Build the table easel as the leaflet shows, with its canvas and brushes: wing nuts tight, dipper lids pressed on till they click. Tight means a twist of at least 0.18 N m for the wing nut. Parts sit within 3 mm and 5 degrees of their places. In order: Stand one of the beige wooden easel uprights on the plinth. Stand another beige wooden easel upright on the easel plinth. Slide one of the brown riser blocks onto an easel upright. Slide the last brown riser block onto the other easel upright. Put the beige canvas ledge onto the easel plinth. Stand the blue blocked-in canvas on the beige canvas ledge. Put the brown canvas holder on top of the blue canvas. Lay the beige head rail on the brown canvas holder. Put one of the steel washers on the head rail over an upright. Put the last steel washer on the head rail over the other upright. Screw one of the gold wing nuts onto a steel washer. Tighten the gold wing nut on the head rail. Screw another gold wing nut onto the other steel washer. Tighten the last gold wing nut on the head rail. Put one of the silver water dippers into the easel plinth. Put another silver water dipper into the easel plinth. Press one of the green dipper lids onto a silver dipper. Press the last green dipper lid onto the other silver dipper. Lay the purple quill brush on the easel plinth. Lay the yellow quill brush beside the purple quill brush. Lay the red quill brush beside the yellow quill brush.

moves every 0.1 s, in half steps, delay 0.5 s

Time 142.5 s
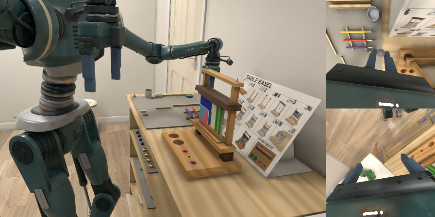C519 R472538391500600500526500597110e410465352 L560583542500600500502500400023e494542574

Le505460511
Le504464510
Le503466509
Le506464506
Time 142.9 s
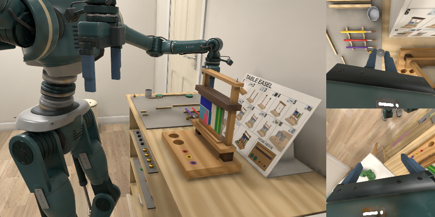C519 R472538391500600500526500597110e410465352 L560582542500600500502500400023e494534578

Le504466504
Le503474503
hold
hold
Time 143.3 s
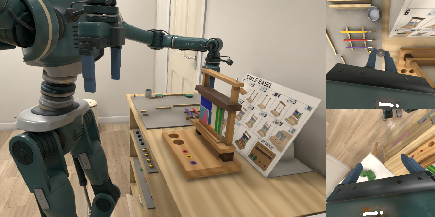C519 R472538391500600500526500597110e410465352 L560582542500600500502500400023e495526580

hold
L505488482
L509472458500502500500
L516456432500504500500
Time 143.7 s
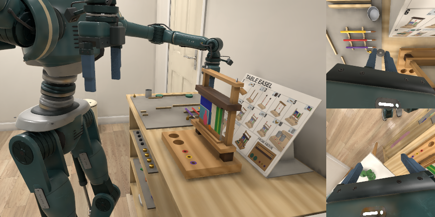C519 R472538391500600500526500597110e410465352 L560582542500600500502500400023e496520581

L517448417500504500500
L519444410500504500500
L519444410500504500500
L519442407500504500500
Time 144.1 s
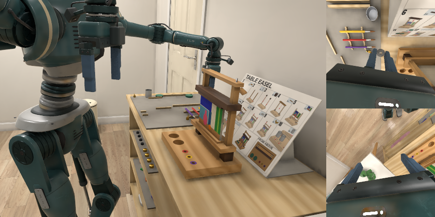C519 R472538391500600500526500597110e410465352 L561580538500600500501500400023e498520579

L517442408500504500500
L516444410500504500500
L515446408500504500500e531466426
L509448405500504500500e527464421
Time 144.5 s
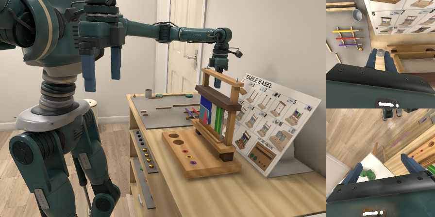C519 R472538391500600500526500597110e410465352 L566566517500600500498500400023e507518567

L501450402499504499500e523474423
L494456401499504499500
L488460401501504499500
L484462399501504499500
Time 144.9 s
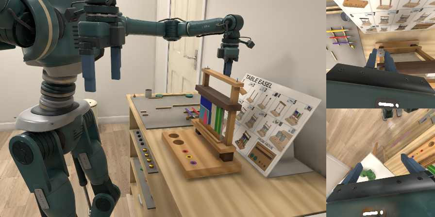C519 R472538391500600500526500597110e410465352 L569555498499600500495500400023e515512551

L478464399500504500500
L477468401500504500500
L477474401499504499500
L479486412499504499500
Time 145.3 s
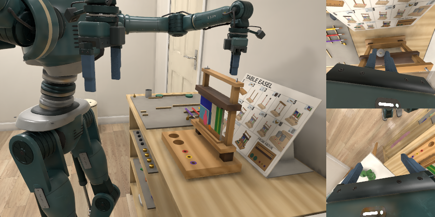C519 R472538391500600500526500597110e410465352 L568546479500600500492500400023e519506534

L483498428500504500500
L490512455
L495520480
L499516496
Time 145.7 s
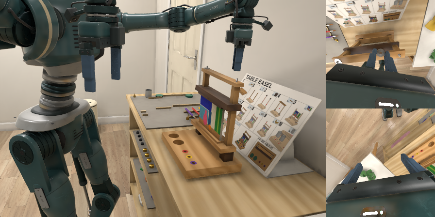C519 R472538391500600500526500597110e410465352 L562539455500600500489500401023e518501515

hold
hold
hold
L503504500499502501500
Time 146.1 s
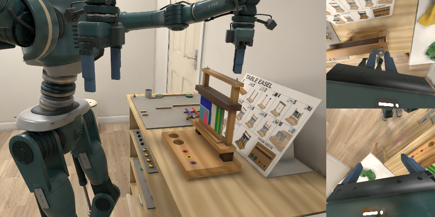C519 R472538390500600500526500597110e410465352 L560541446500600500488500401023e516501505

L506506500
L503508500
L501510499
L500512500
L500510500
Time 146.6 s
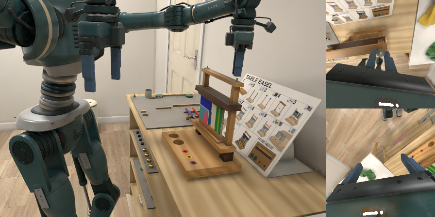C519 R472538391500600500526500597110e410465352 L560542446500600500487500401023e516502505

L501510501500498500500
L501510501
L500510500
L500508500
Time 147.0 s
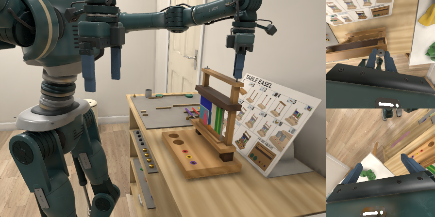C519 R472538391500600500526500597110e410465352 L561544446499600499487499401023e516503505

hold
hold
hold
L500500500500500500515
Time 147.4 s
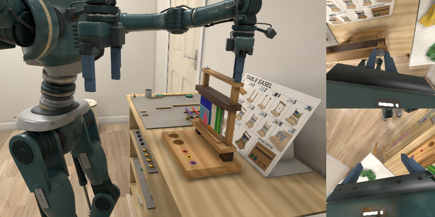C519 R472538391500600500526500597110e410465352 L561546446499600499488499401023e516504506

L500500500500500500512
hold
hold
L500488500
L500468500
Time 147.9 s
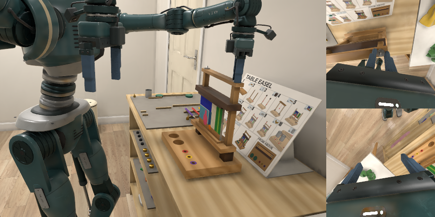C519 R472538391500600500526500597110e410465352 L561547446499600499488499401023e516504506

L496458504
L488464511500502500500
L475478526
L461492546500502500500
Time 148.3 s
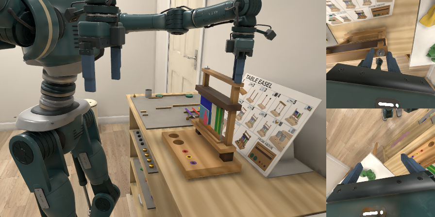C519 R472538391500600500526500597110e410465352 L561546446499600500488499401035e516504506

L448508561500504500500e514506601
L438520571e506508613
L433528578499502501500
L436532581500504503500
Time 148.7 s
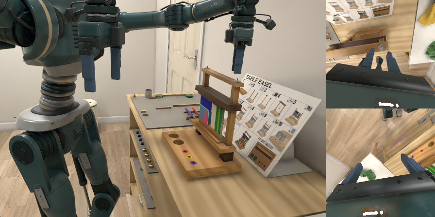C519 R472538390500600500526500597110e410465352 L557538450500600499487499401035e517501510

L444538587
L452540588501504501500
L460544591
L467544593
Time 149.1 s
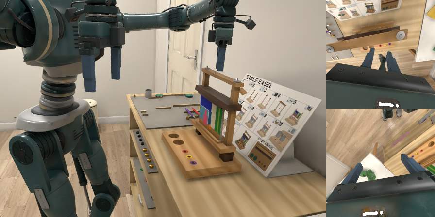C519 R472538391500600500526500597110e410465352 L544542466500600499484499401035e519503533

L474546594500504503500
L480548594
L487550596500504500500
L492552593
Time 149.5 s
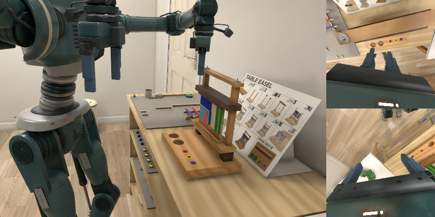C519 R472538391500600500526500597110e410465352 L535550482500600499482499402035e514509554

L497554592500502500500
L501556591501504501500
L505558589
L511560587500502500500
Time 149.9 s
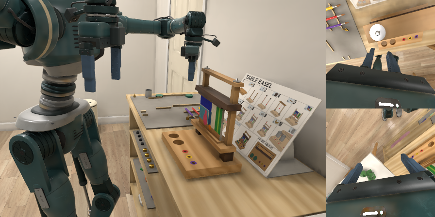C519 R472538391500600500526500597110e410465352 L531561505500600499479499402035e503514573

L515562585500502500500
L520566584500504500500
L518568580
L518572574501502499500
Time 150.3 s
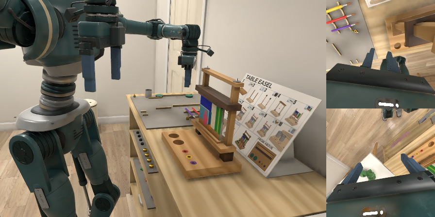C519 R472538391500600500526500597110e410465352 L531572522500600499478499403035e490516586

L517580564501502499500
L513586554500504500500
L509576536
L505560517500502497500
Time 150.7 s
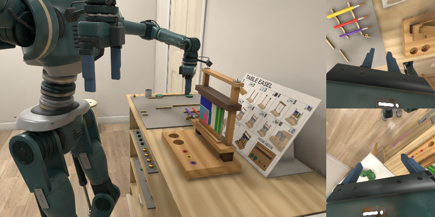C519 R472538391500600500526500597110e410465352 L535588542499600499476498403035e482517592

L503536506
L500516500
L500504500500500500500
hold
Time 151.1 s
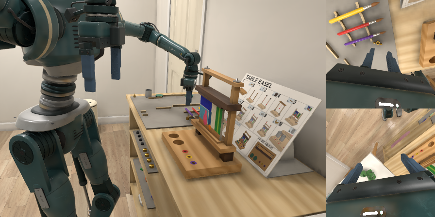C519 R472538391500600500526500597110e410465352 L538605552499600499473498404035e481520592

L500498500
hold
hold
L501498499
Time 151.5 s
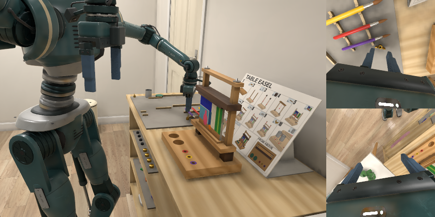C519 R472538391500600500526500597110e410465352 L538609552500600499473499404035e482522592

hold
hold
hold
L497514500500500500510
L497528500
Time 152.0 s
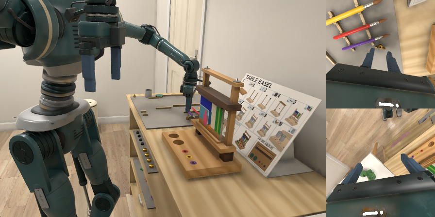C519 R472538391500600500526500597110e410465352 L538608552500600499473499404035e482522592

L499536501501498501500
L501536501
L499532501
L500522500
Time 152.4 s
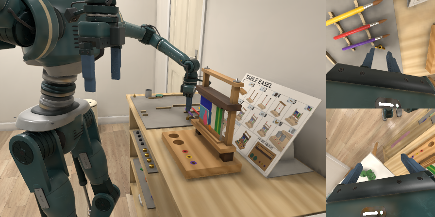C519 R472538391500600500526500597110e410465352 L538609552500600499473499404038e482522591

L500512500
hold
hold
hold
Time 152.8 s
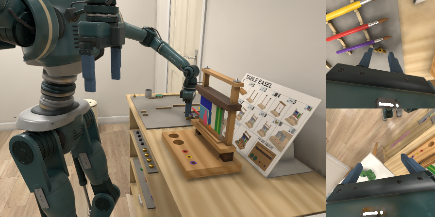C519 R472538391500600500526500597110e410465352 L538617552499600499474499403045e484525590

L499502501500500500460
L499502501500500500460
L499502499499500501460
hold
hold
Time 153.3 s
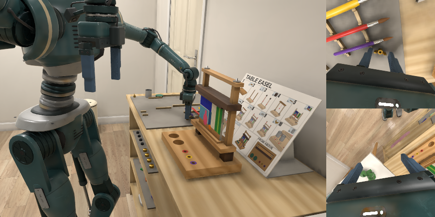C519 R472538391500600500526500597110e410465352 L538618552500600499474499403045e484525589

hold
L500492500
L500478500
L499456496500496500500
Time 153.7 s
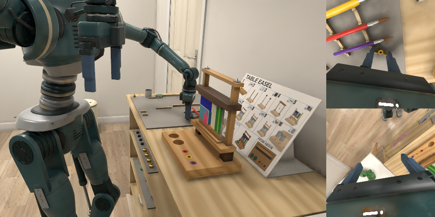C519 R472538391500600500526500597110e410465352 L538618552499600499474499403035e484525589

L493434481500492500500
L487420463500490500500
L480418444500488500500
L476422432501486501500
L475428425501486501500
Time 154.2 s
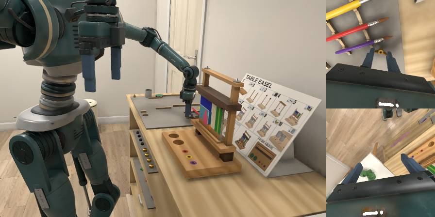C519 R472538391500600500526500597110e410465352 L537613552499600499475499403035e483524591

L475430419500486500500e527488485
L478432416499486501500e536492477
L485432415499484501500e543496470
L490434415500484503500e552500459
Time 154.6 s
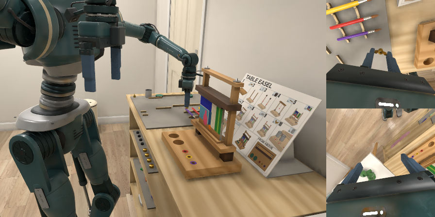C519 R472538391500600500526500597110e410465352 L534596541500600499484499401035e482520592

L495434414501484501500
L499434412500482500500
L506434411500482500500
L510436413500482500500
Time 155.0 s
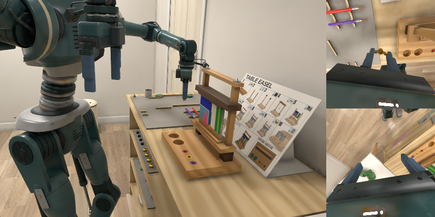C519 R472538391500600500526500597110e410465352 L529581523500600499495499400035e489518587

L516438410500482500500
L522440413500482500500
L530442413500480500500
L537442414499480499500e539462413
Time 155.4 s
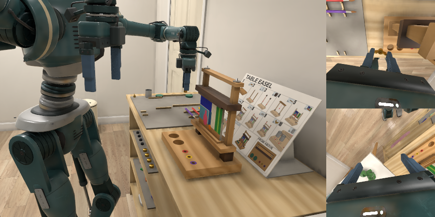C519 R472538391500600500526500597110e410465352 L529565502499600500509500400035e502517575

Re501502499 L544446416499480499500e530446416
L550448419499480499500e522446416
L554450420499478499500
L560452421500478500500
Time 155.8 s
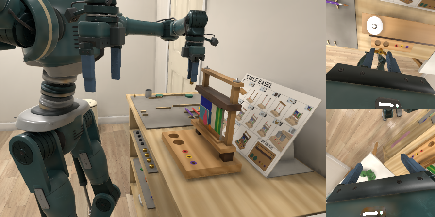C519 R472538391500600500526500597110e410465352 L533553486499600500522500402035e513513557

L561458422500478500500
L562464423499478499500
L555478433500478497500
L546492444500478497500
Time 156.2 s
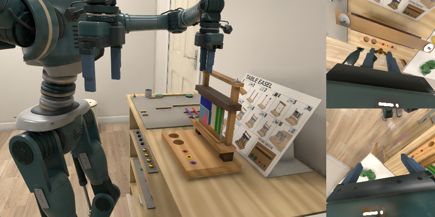C519 R472538391500600500526500597110e410465352 L544542468499600500537500407035e518503537

L533508462500480497500
L520522481499486499500
L509524495499492499500
L503514500
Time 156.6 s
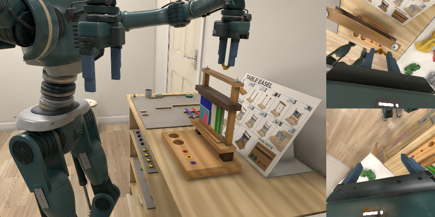C519 R472538391500600500526500597110e410465352 L556534452498600500552501414035e517497514

hold
hold
hold
hold
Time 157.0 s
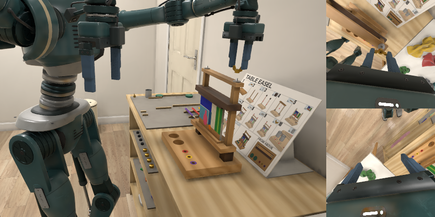C519 R472538391500600500526500597110e410465352 L561538447499600500561500421035e515497505

hold
L501502501
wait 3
L500502500
L500506497501500499500
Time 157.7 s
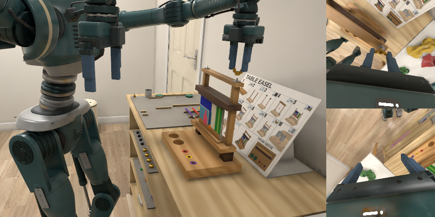C519 R472538391500600500526500597110e410465352 L561538447499600499561500421035e515497505

L500508497
L501510499
L500510500
L500510500
L500510500
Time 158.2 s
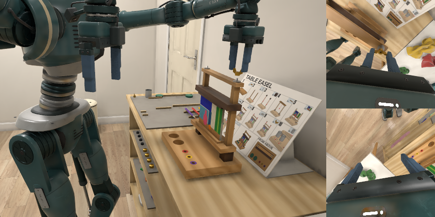C519 R472538391500600500526500597110e410465352 L561538447499600500561500421035e515498505

L500510500
L500506500
L500500500
hold
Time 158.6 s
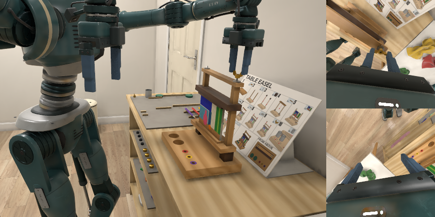C519 R472538391500600500526500597110e410465352 L561541446500600500561500421035e516499505

hold
hold
hold
hold
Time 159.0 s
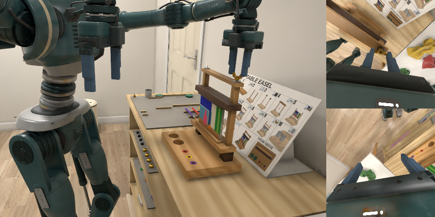C519 R472538391500600500526500597110e410465352 L561541446500600500561500421035e516499505

L501500501500550500500
L500502500500600500500
L499502501500620500500
L499502501500620500500
L501502501500620500500
L501502501500620500500
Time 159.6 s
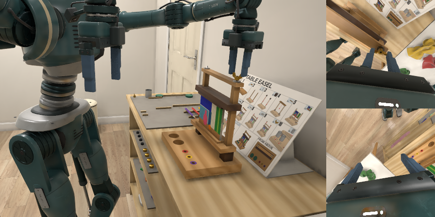C519 R472538391500600500526500597110e410465352 L561541446500600500540500408035e516499505

L501502501500620500500
L499502501501622499500
L499502501501622499500
L501502501500622500500
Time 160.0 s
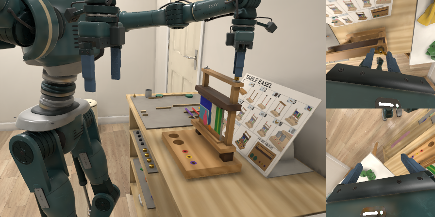C519 R472538391500600500526500597110e410465352 L561542446500600499464499407035e516499506

L501502501500620500500
L500502500500620500500
L500502500500620500500
L500502500500622500500
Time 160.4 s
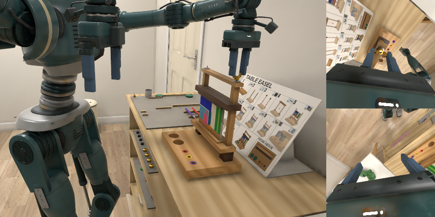C519 R472538391500600500526500597110e410465352 L561542447500600499405500470035e516499506

L500502500500622500500
L500502500500622500500
L500502500500620500500
L500502500500620500500
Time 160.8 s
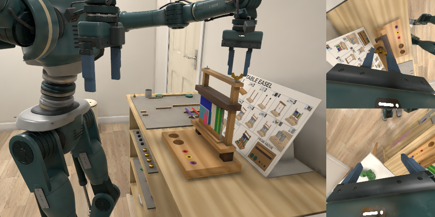C519 R472538391500600500526500597110e410465352 L561542447499600499417500556035e516499506

L500502500500622500500
L500502500500612500500
L500502500500570500500
L500502500501526499500
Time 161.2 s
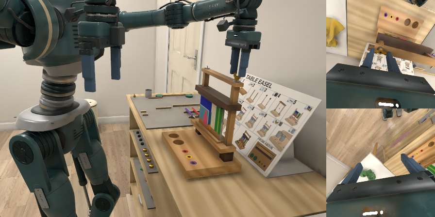C519 R472538391500600500526500597110e410465352 L561542447499600499503501600035e516499506

hold
L500502500500500500500
L500502500500500500514
L500502500500496500509
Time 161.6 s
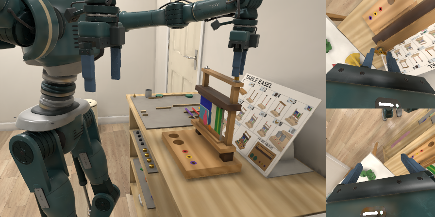C519 R472538391500600500526500597110e410465352 L561542447498600499561501579035e516499505

L500502500500486500500
L500500500500448500500
L499502499500410500500
L499502499500388500500
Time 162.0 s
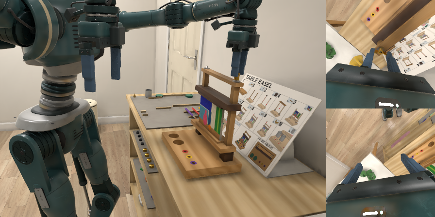C519 R472538391500600500526500597110e410465352 L561542447499600500563501577035e516499505

L500502500500382500500
L500502500500380500500
L500502500500380500500
L500504500500380500500
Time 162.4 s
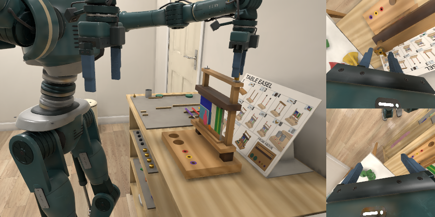C519 R472538391500600500526500597110e410465352 L561542447499600500531501595044e516499506

L500504500500380500500
L500502500500378500500
L500502500500378500500
L500502500500380500500
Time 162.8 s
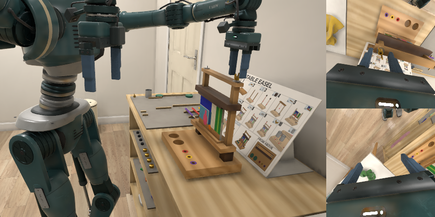C519 R472538391500600500526500597110e410465352 L561543447499600499446500584044e516499506

L500504500500380500500
L500504500500378500500
L500502500500388500500
L499502499500430500500
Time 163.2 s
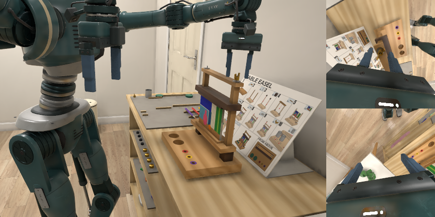C519 R472538391500600500526500597110e410465352 L561543447500600499401500510044e516500507

L499500499500474500500
hold
L500500500
L500500500500500500480
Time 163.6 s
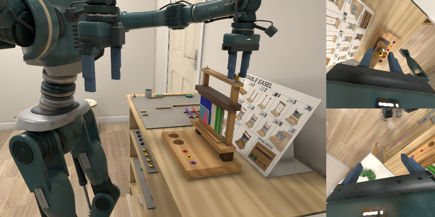C519 R472538391500600500526500597110e410465352 L561544447500600499428500430044e516500507

hold
hold
hold
L500500500500510500500
L500500500500550500500
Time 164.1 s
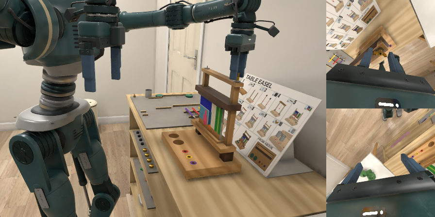C519 R472538391500600500526500597110e410465352 L561544446500600499437500423044e516500507

L500500500500594500500
L500500500500616500500
L500500500500622500500
L500500500500622500500
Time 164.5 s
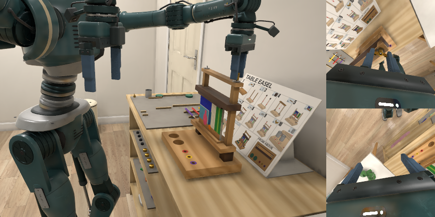C519 R472538391500600500526500597110e410465352 L561544447500600499436500423035e516500507

L500500500500620500500
L500500500500620500500
L500500500500620500500
L500500500500622500500
